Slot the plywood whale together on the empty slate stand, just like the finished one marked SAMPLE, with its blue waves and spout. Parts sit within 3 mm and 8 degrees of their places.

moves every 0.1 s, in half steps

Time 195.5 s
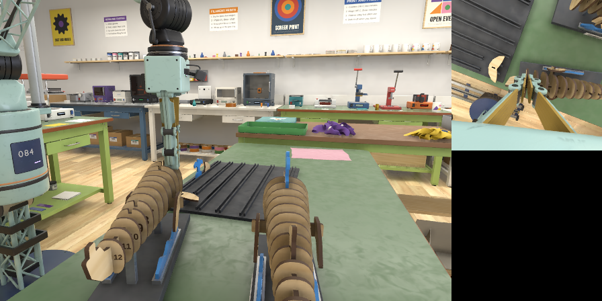C512 R467544435499600500496500400007e394379480

hold
R500500500
hold
R500494500
R500484500
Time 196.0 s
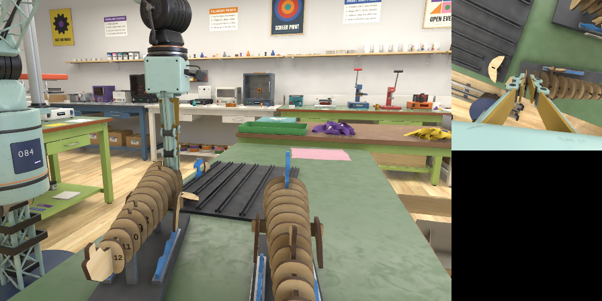C512 R467544435500600500496500400013e394379480

R500470502
R500458502
R502452522
R504452552500504500500
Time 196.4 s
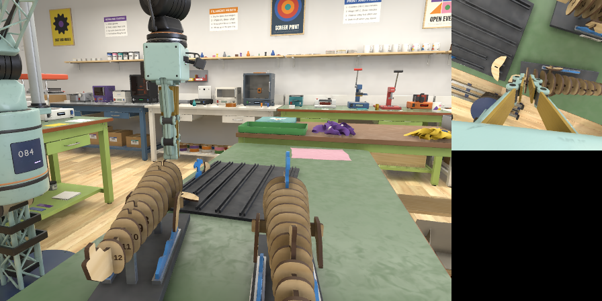C512 R467537435500600500496500400013e391374483

R508468584500516500509
R510490604500536502500
R508512608502552502500
R508522602502562500500
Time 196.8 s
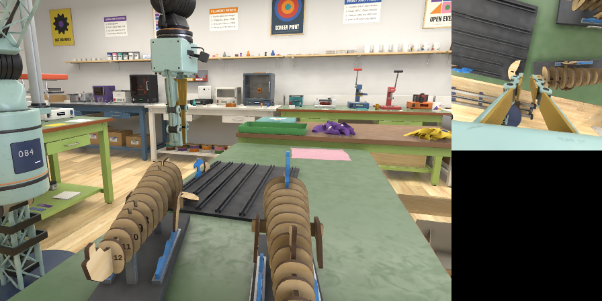C512 R469533456500600499472499404022e392368495

R506524594502566500500
R508528594502568500500
R508528592504568500500
R506526592504566500500
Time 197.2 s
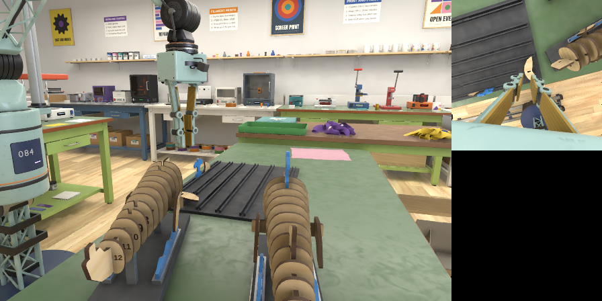C512 R470539476500600499430499429022e396367505

R508526592502566500500
R508528594502566500500
R508526592502568500500
R506526592502568500500
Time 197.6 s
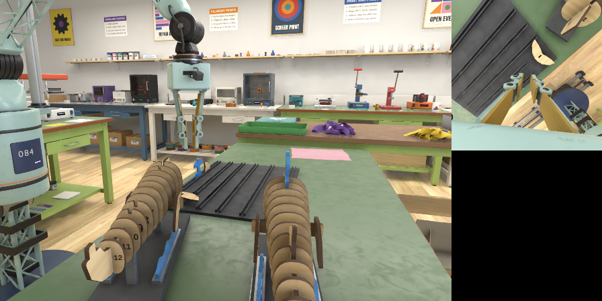C512 R472544493500600499406499465022e400368516

R506526594502566498500
R508528596502566498500
R508530596504558498500
R508532592504544500500
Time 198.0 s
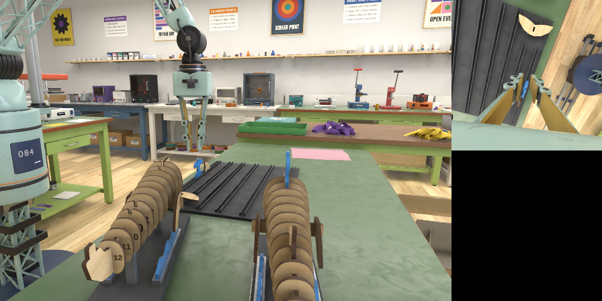C512 R473549513500600499401500513022e405370528

R506532578502528500500
R504532560
R502528538504504498500
R502522514
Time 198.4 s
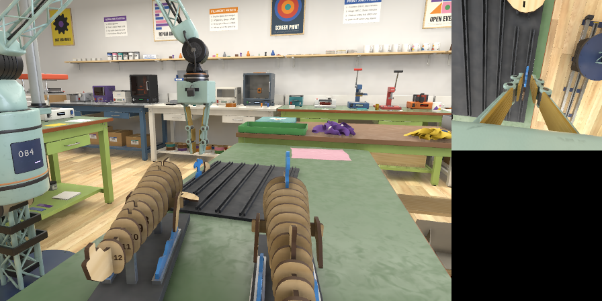C512 R474557529500600499405500531022e409374536

R500516502
hold
hold
hold
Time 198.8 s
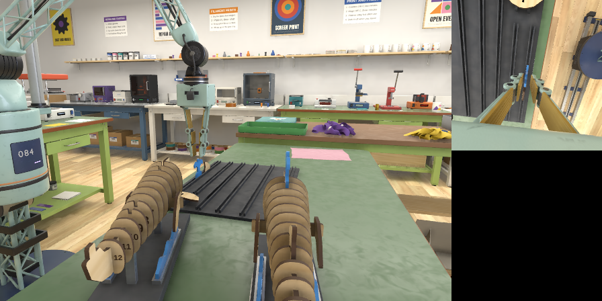C512 R474559529500600500405500531022e410375535

hold
R500506500
R502514500
R502526500
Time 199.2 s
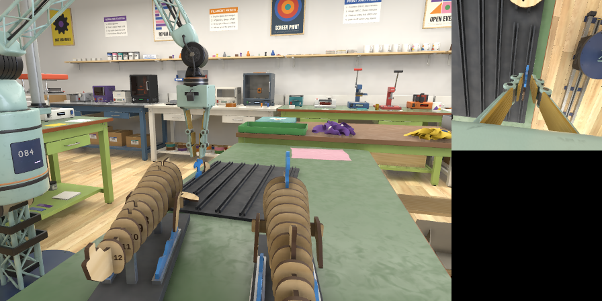C512 R475560529500600500405500531022e411376535

R502532500
R502532500
R502530500
R500520500
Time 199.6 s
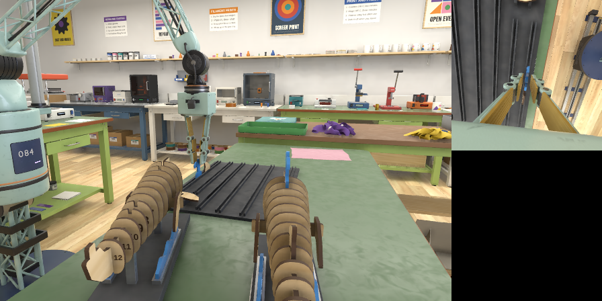C512 R475567529500600500405500531022e415381535

R500512500498500500478
R500506500
hold
hold
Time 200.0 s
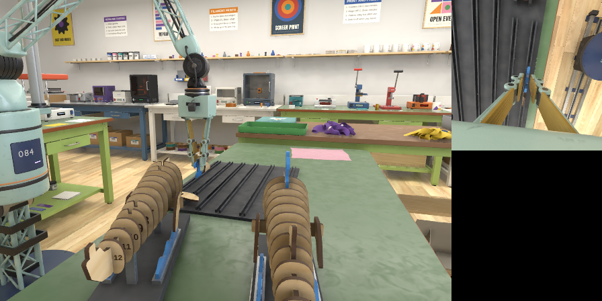C512 R475569529500600500405500531019e416382535

hold
hold
R500498500
R500486500
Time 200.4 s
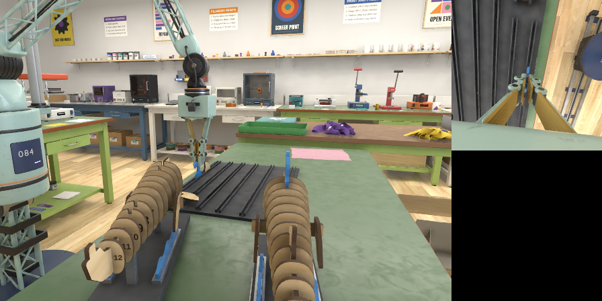C512 R475569529500600499405500531005e415382535

R500470500
R500442500
R500420494
R494406468
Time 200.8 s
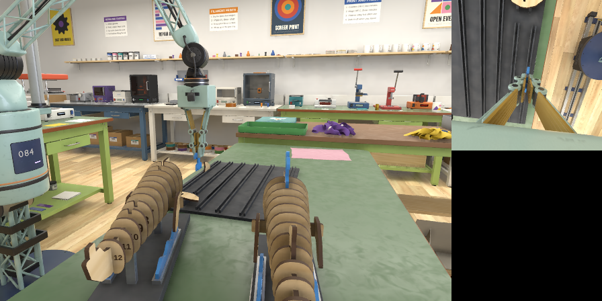C512 R475560529501600499405501531005e409375536

R492410438502498502500
R488424406502494502500
R484442386502492502500
R482456376500490502500
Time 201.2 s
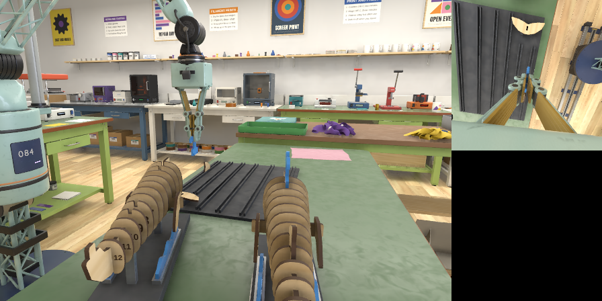C512 R472541512501600501404501527005e399365525

R484462372498488502500
R482464372496488502500
R482464372496488502500
R482464372496488502500
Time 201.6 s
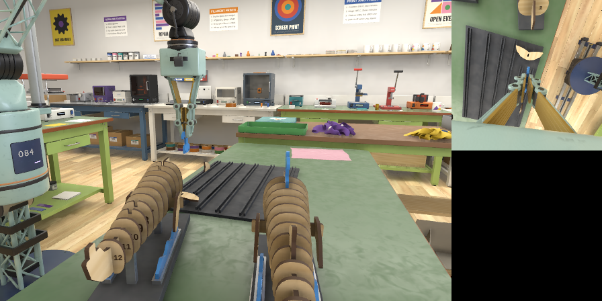C512 R469533485500600501402500518005e392362510

R482464372496488502500
R484466370498488500500
R484466370498488500500
R482468374496488500500
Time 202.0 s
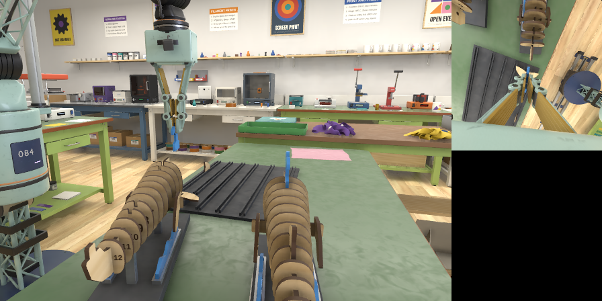C512 R465525458500600502400500509005e386362496

R482472380496490500500
R484484394496494500500
R488498410
R492512440
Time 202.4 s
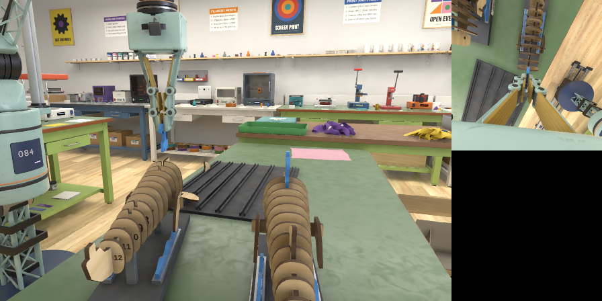C512 R462521436500600502400500504005e383365485

R496520464
R500524484
R500520496
R500510502498498500500
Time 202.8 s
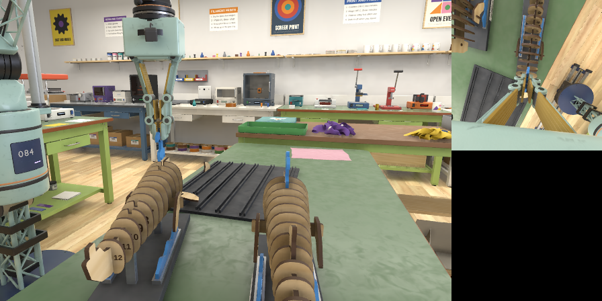C512 R461525431500600501400500504005e384368482

hold
hold
hold
hold
R500502500500502500500
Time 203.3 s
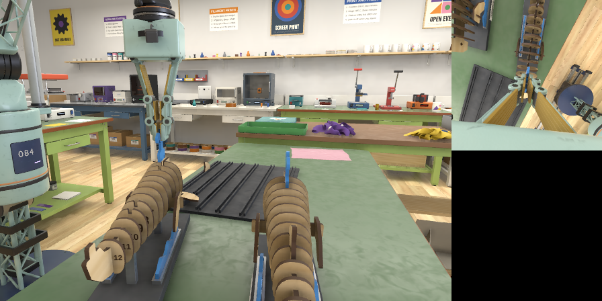C512 R461526431500600500400500503005e384368482

R500504500498502500500
R500508500
R500510502
R500510500
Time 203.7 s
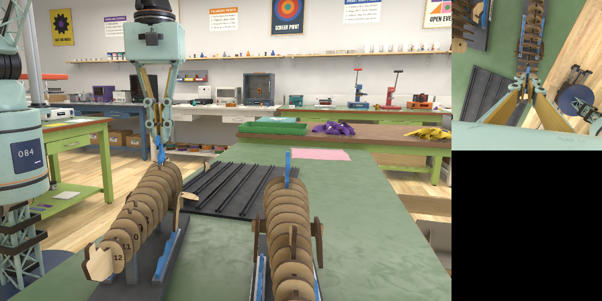C512 R461527431500600499400500504005e385368482

R500510500
R498510500
R498510500
R500508500
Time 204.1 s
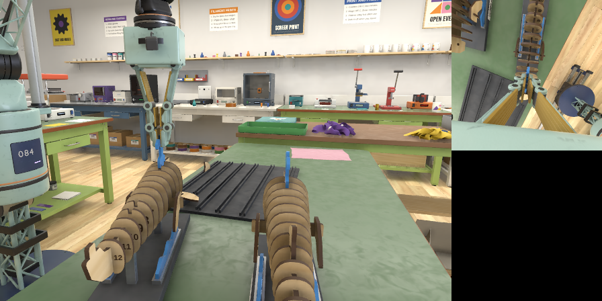C512 R461529431500600499400500504005e385369482

R500510500
R500512500
R500510500
R500510500
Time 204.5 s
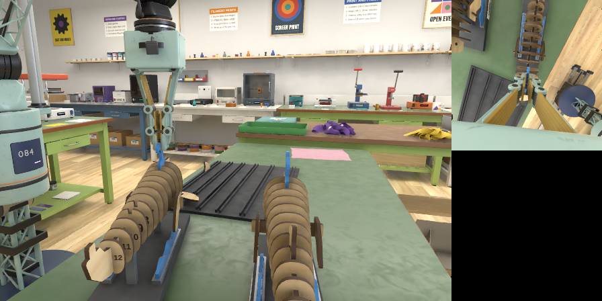C512 R461531431500600499400500504005e386370481

R500510500
hold
hold
hold
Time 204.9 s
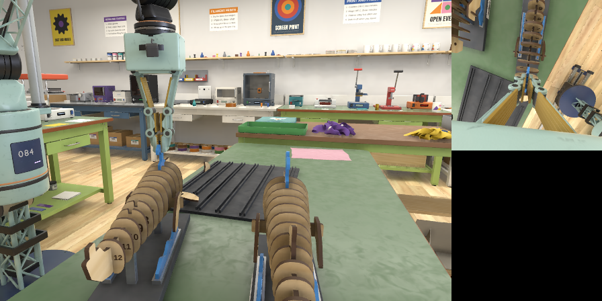C512 R461532431500600499400500504005e387371481

R500502500500500500510
hold
hold
hold
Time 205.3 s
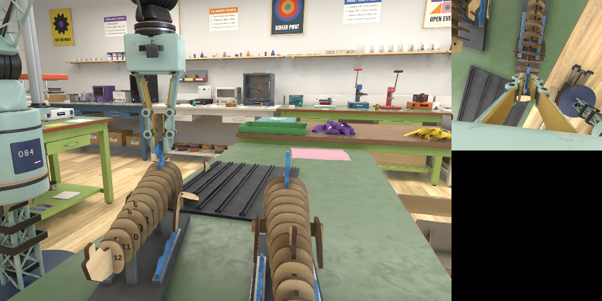C512 R461533431500600499400500504016e387371481

R500496500
R500488500
R500476500
R500466500
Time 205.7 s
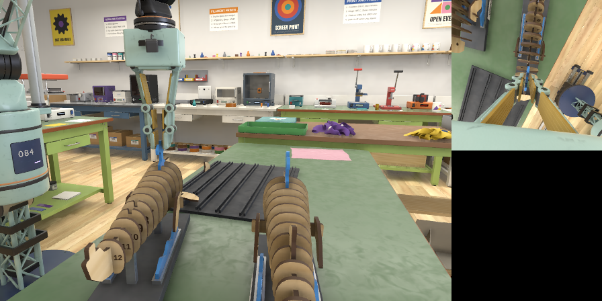C512 R461529431500600499400500504016e386369481

R500458502
R502450516
R506448538
R514470574500502500500
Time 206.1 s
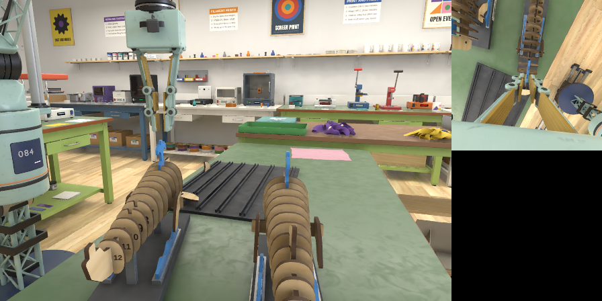C512 R462520435501600499400501504016e382364486

R518498604500504502506
R520526618500506502500
R520540620502506502500
R520544618502508500500
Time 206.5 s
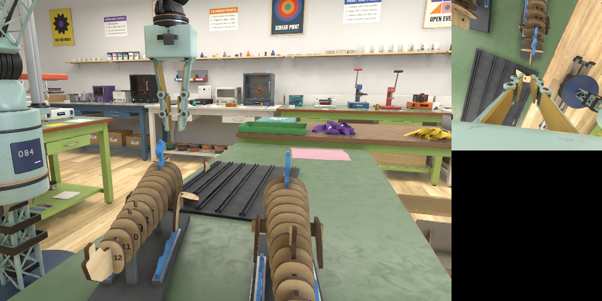C512 R466525461500600498400500509022e386361498

R522548618504510500500
R520548618504510500500
R520548618504510500500
R520548618504510498500
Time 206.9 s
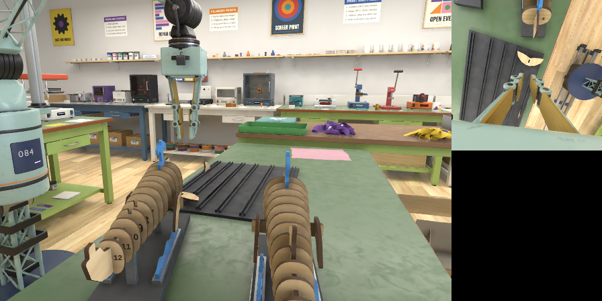C512 R471535486499600498401500516022e394364510

R520548618502510498500
R520548616502510498500
R520548618504510500500
R520548618504510500500
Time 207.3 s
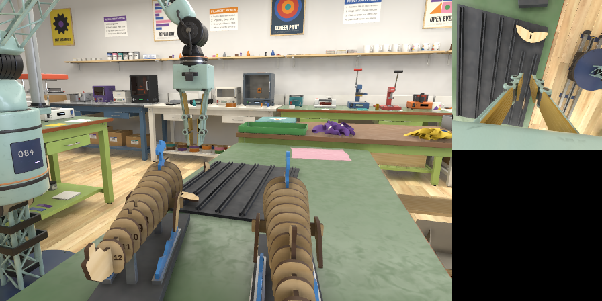C512 R475545511499600498403500524022e402368524

R520548616504508498500
R518548616504508498500
R518550614504508498500
R520548604504506498500
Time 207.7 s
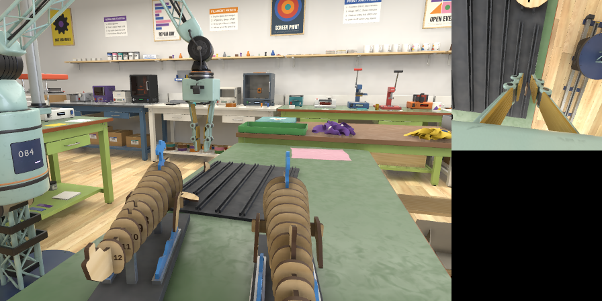C512 R479556535499600499405500530022e410374538

R516542590504504498500
R512538566
R508536546
R504528524
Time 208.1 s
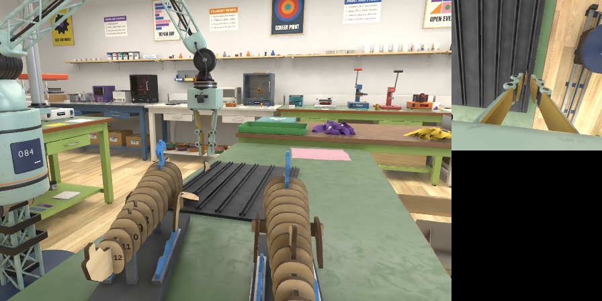C512 R481564548499600499405500531022e415381548

R502522508
hold
hold
hold
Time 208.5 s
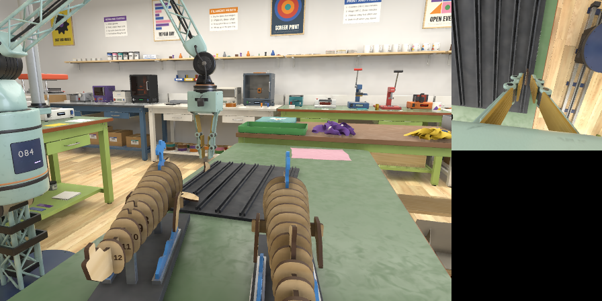C512 R481566548500600500405500531022e416383548

R500500500500500500500
hold
hold
R500506500
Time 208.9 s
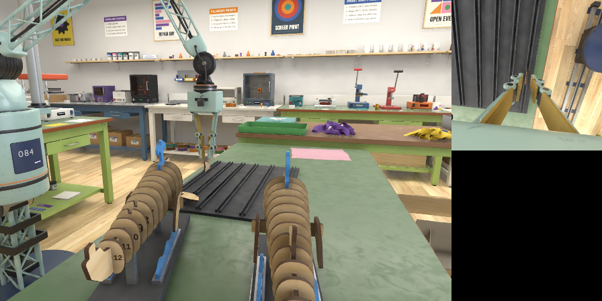C512 R481566548500600500405500531022e416383548

R500514500
R500526500
R500532500
R500532500
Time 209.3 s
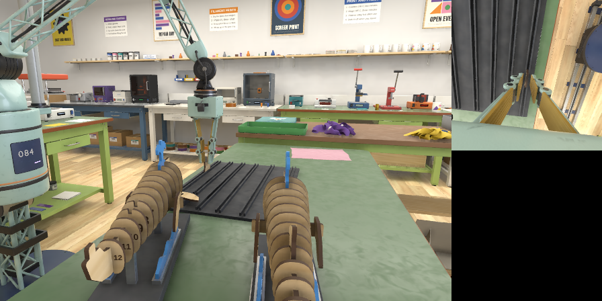C512 R481571548499600500405499531022e419386548

R500528500
R500522500
R500514500500500498478
hold
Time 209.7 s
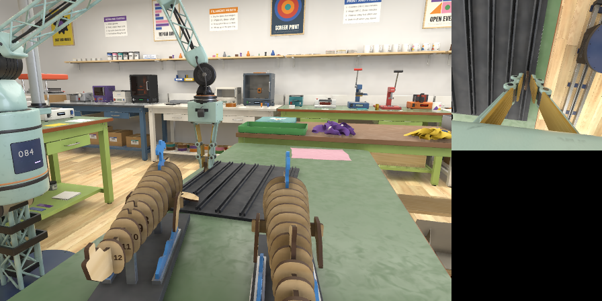C512 R481575548500600500405500531017e421389548

hold
hold
hold
hold
R500498500
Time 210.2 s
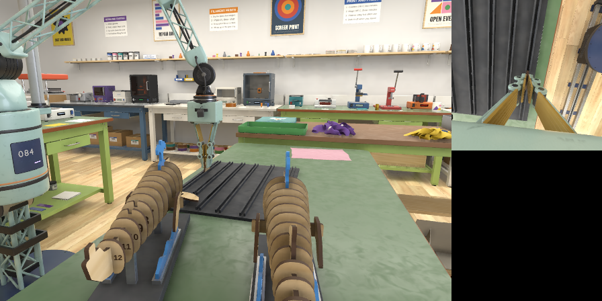C512 R481575548500600500405500531005e421389548

R500486500
R500470500
R500440500
R498418494500500502500
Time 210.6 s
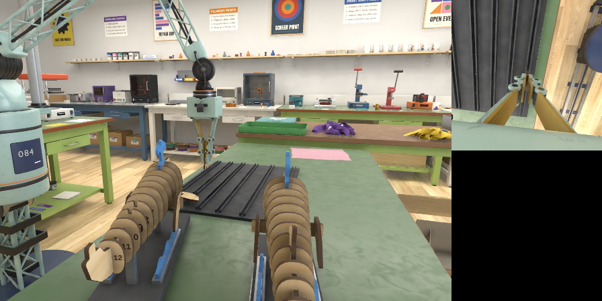C512 R481569548501600500405501531005e417384548

R494412458
R490424416
R486440384502498502500
R484448372500496502500
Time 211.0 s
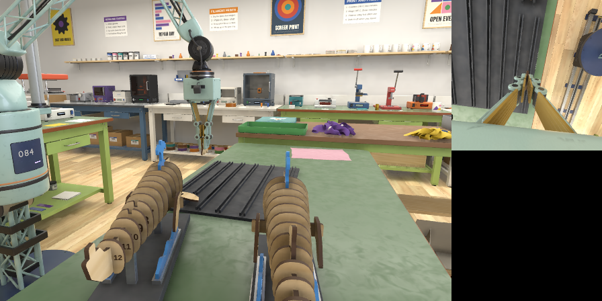C512 R480554537501600500405501530005e408373538

R484456370498494502500
R484460370498494502500
R484462368496494502500
R484460368496494502500
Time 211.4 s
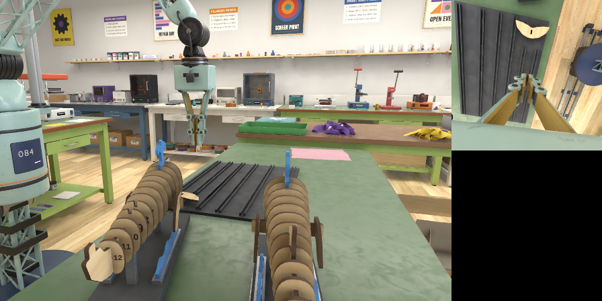C512 R476543506501600502403500526005e401368521

R484460370496494502500
R484460368496492502500
R484462368496492502500
R482460368496492500500
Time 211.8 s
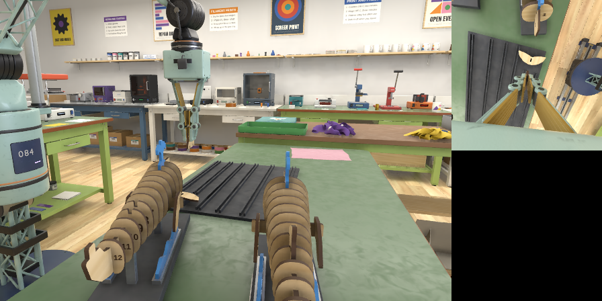C512 R472535479500600501402500520005e395366506

R484460370496494500500
R484460370496494500500
R484462370498492502500
R484462370498492502500
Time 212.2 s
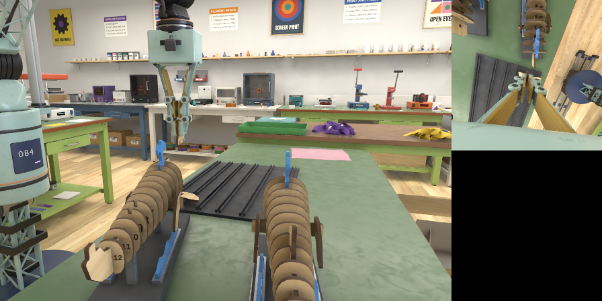C512 R469526451500600501401500515005e388366493

R484462368496492500500
R484462370496494500500
R484460370496494500500
R484462368496492500500
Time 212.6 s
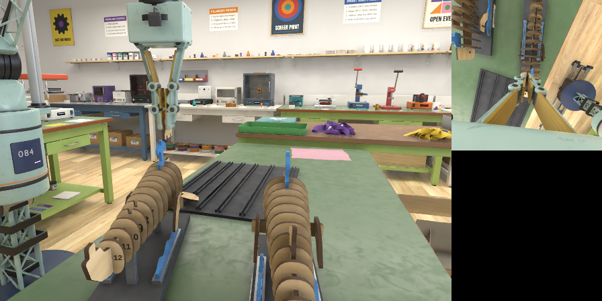C512 R465517424500600502400500510005e384369479

R484460368496492500500
R484464370496494500500
R484480368496496500500
R484504370
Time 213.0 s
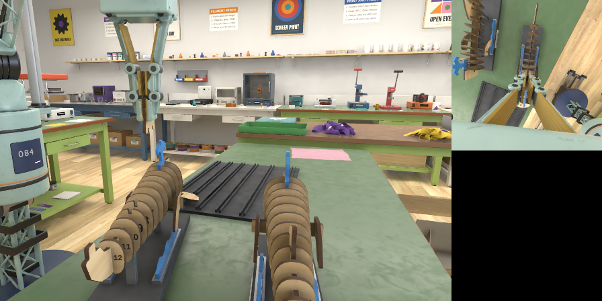C512 R462510397500600501400500505005e381376465

R488548386496498500500
R492584412
R496600446
R498594474
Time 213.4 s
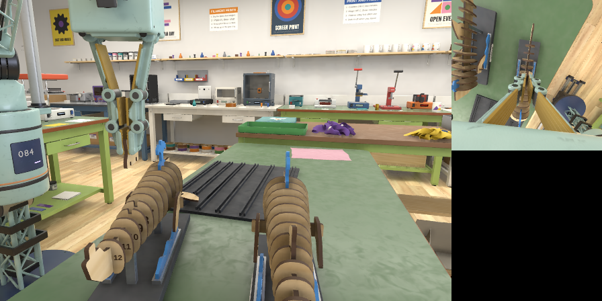C512 R459524377499600502400499504005e383391451

R500574492
R502554498
R500534502
R502522502
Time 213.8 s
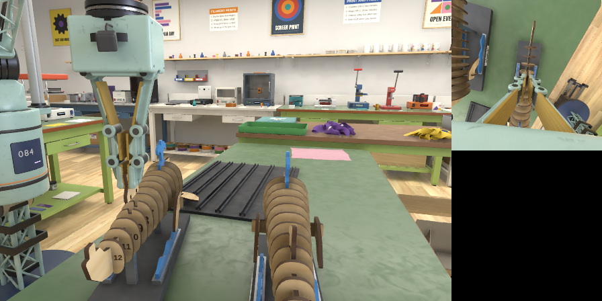C512 R459536376499600500400499504005e385396449

R500512502
hold
hold
hold
